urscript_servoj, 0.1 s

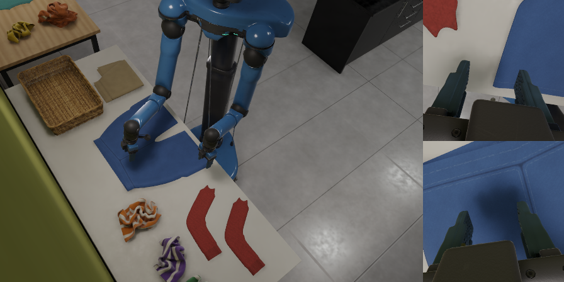R joints 0 17 90 -6 -99 38, 571 -239 911, 14 -10 -98, -63 -78 -2, 57. L joints -9 2 114 2 -110 -19, 449 145 929, 11 -6 -99, -49 -87 0, 57. Torso joints 742. Base. Camera 1361 428 2554, -54 -15 -83, -39 92 8
servoj([0.0033, 0.3054, 1.5690, -0.0976, -1.7270, 0.6571]) # right
rq_move(100) # right
servoj([-0.1657, 0.0316, 1.9941, 0.0402, -1.9118, -0.3354]) # left
rq_move(99) # left
set_torso([0.742])
set_base([0.000, 0.000, 0.0000])

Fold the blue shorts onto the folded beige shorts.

servoj([-0.0463, 0.3925, 1.3799, -0.0947, -1.6168, 0.6655]) # right
rq_move(114) # right
servoj([-0.1813, -0.0120, 1.9601, 0.0310, -1.8645, -0.3250]) # left
rq_move(113) # left
set_base([0.000, 0.000, -0.0001])
